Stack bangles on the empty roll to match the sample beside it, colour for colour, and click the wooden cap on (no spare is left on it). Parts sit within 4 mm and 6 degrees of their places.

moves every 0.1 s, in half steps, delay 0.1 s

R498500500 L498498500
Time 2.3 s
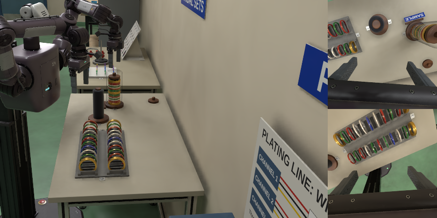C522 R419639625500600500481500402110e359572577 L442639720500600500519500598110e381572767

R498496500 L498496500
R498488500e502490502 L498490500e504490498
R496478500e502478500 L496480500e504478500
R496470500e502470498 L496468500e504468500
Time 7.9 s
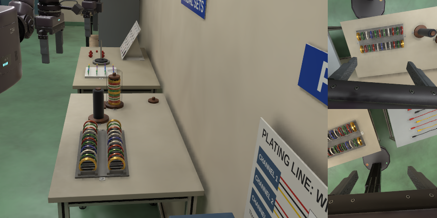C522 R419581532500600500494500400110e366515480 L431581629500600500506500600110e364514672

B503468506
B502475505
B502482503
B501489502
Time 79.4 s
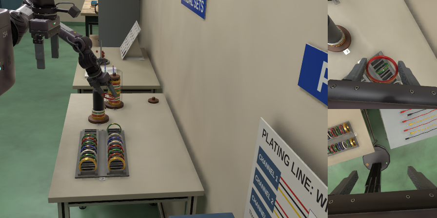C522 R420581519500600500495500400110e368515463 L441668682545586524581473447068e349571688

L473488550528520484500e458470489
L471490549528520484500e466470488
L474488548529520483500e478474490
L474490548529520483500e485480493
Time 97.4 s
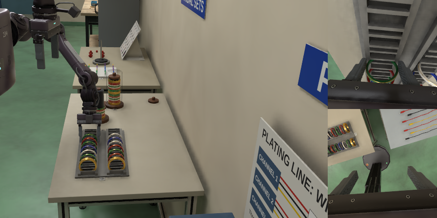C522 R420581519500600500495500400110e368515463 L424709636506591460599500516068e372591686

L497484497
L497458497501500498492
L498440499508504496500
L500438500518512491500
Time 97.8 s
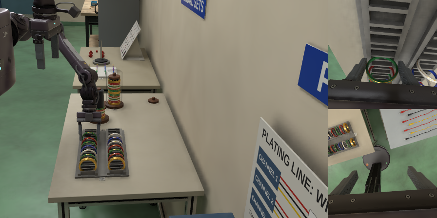C522 R421581519500600500495500400110e368515463 L424705636507591460599500516068e370589686

L500436500523516488500
L500432500527518486500
L499434507530520485500
L499438520530520485500
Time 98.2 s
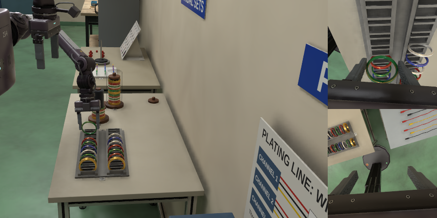C522 R420581519500600500495500400110e368515463 L425691637511596475599489504068e365582688

L499444533527520486500
L498452544527520486500
L497460554528518484500
L496468559528518484500
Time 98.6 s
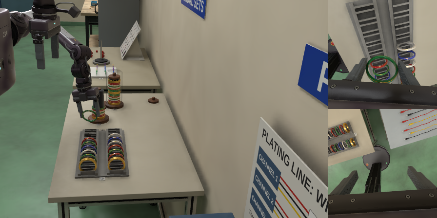C522 R420581519500600500495500400110e368515463 L425679644520598493597479485068e358576689

L497476562530520485500e460480499
L497480564530520485500
L498482563528518484500
L496484563528518484500
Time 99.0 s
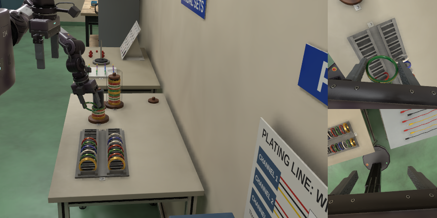C522 R420581519500600500495500400110e368515463 L425673658532594511590474466068e349570688

L497484564528520484500
L497484564528520484500
L496484563528520484500
L496484563528520484500
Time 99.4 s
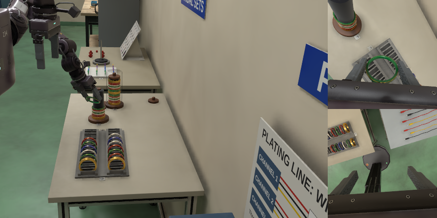C522 R420581519500600500495500400110e368515463 L424670673545586525581473448068e340562686

L497484564528520484500
L497484564528520484500
L496486563529520483500
L496488563529520483500e504502501
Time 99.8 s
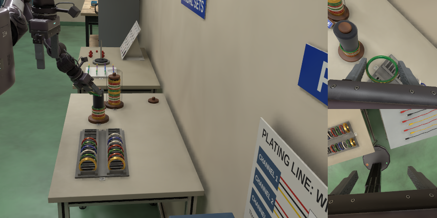C522 R420581519500600500495500400110e368515463 L424667687558574534569478431068e336556684

L498490563529518483500e511512506
L498492563528518484500e517520508
L496496559527518486500
L496500553524518486500
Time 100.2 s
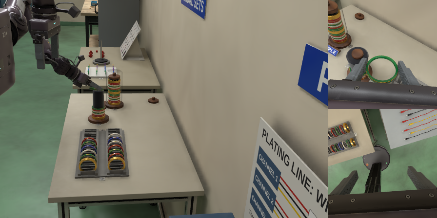C522 R420581519500600500495500400110e368515463 L423665702571558539555487418068e338557684

L495504547523516488500
L497504539520512488500
L496504533515508491500
L496506530509506495500
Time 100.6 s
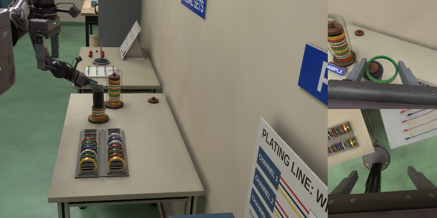C522 R420581519500600500495500400110e368515463 L423666713581545538544497410068e344564687

L497504523505504497500
hold
hold
L497496497
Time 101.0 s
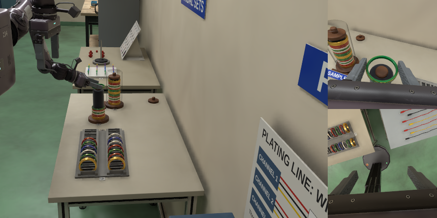C522 R420581519500600500495500400110e368515463 L423668718583541537541500409068e347567688

hold
hold
L498508499502500501500
L498520499
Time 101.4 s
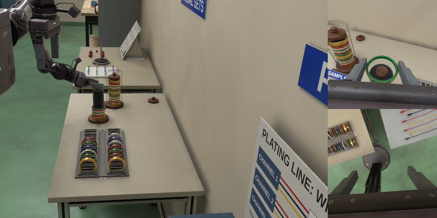C522 R420581519500600500495500400110e368515463 L423667718583541537541500409068e347567688

L500532497
L500542497
L497558497
L497568497
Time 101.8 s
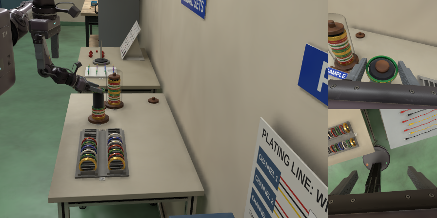C522 R420581519500600500495500400110e368515463 L423675718583541538541501409068e352573689

L497572497
L497568497
L497552497
L497536497502498501518e509536492
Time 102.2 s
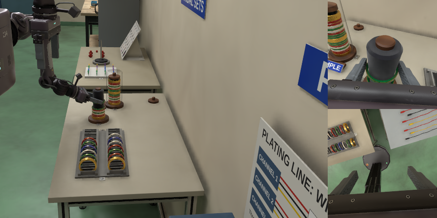C522 R420581519500600500495500400110e368515463 L423690718583541537541500409068e362588688

L497518497e501518496
L496504499500500500500
hold
hold
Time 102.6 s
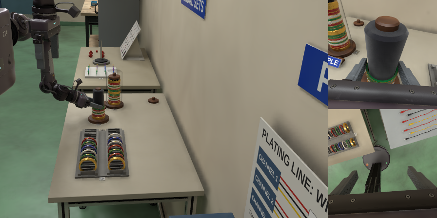C522 R420581519500600500495500400110e368515463 L423695718583541538541501409069e364593687

hold
hold
hold
L468490485
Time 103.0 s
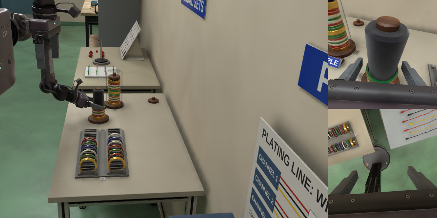C522 R420581519500600500495500400110e368515463 L423696718583541538541501409086e364593687

L443484469496498502500
L438482453487490507500
L452480436478484511500
L479482421474482513500
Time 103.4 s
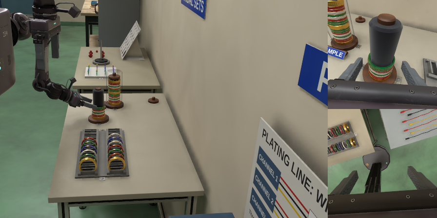C522 R420581519500600500495500400110e368515463 L413693712580545539544498410086e361588688

L503484413473482514500
L514486409473482514500
L517488409473482514500
L516492410473482514500
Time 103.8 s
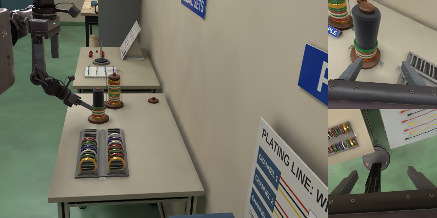C522 R420581519500600500495500400110e368515463 L412690694569561539558486419086e356576689

L513494410473482514500
L514496409472482513500
L515496407472482513500
L515498407472482516500
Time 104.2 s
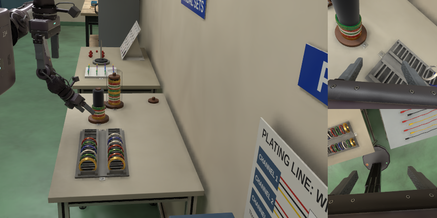C522 R420581519500600500495500400110e368515463 L416689674557575534570477432086e353572689

L515500407472482516500
L514502409473482514500
L514502409473482514500
L513502410473482517500
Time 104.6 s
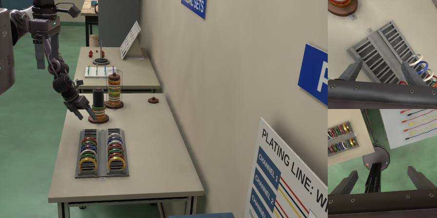C522 R420581519500600500495500400110e368515463 L420689654544587524581473448086e357576689

L511502409473480517500
L513502408475480516500
L513502408473480514500e574540478
L513500408472480516500
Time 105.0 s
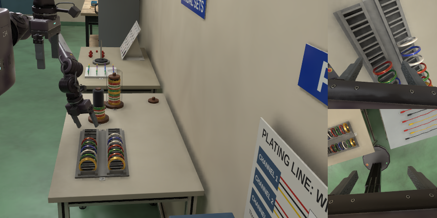C522 R420581519500600500495500400110e368515463 L424689634532594511590474466086e370587687

L514500409473482517500
L513502408472482516500
L515500407473482514500
L514500406473482514500
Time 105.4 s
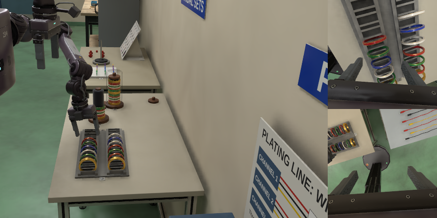C522 R420581519500600500495500400110e368515463 L428690614520598494597479485086e384594681

L514502406473480514500
L513510410474482513500
L514520416474482513500
L510534431476484511500
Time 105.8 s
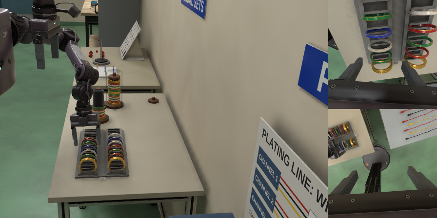C522 R420581519500600500495500400110e368515463 L431691593511597477599489502086e393601674

L507546449478486511500e512528479
L503552471484488507500
L500552487488492506500
L498546496493496502500
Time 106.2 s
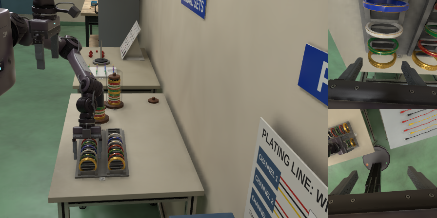C522 R420581519500600500495500400110e368515463 L433701582506593463599499514086e396608669

L498534496
L497520497
hold
hold
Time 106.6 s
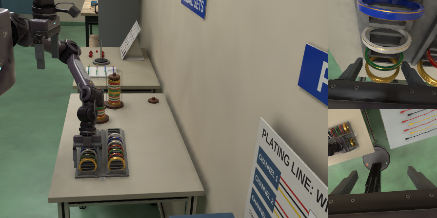C522 R420581519500600500495500400110e368515463 L433709581506591460599501516086e396611667

hold
L499498502
L499500504498500499478
hold
hold
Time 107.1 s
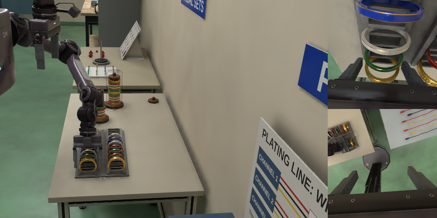C522 R420581519500600500495500400110e368515463 L434709581506591460599500516086e395611667

hold
hold
L498498499
L498494499501500498492
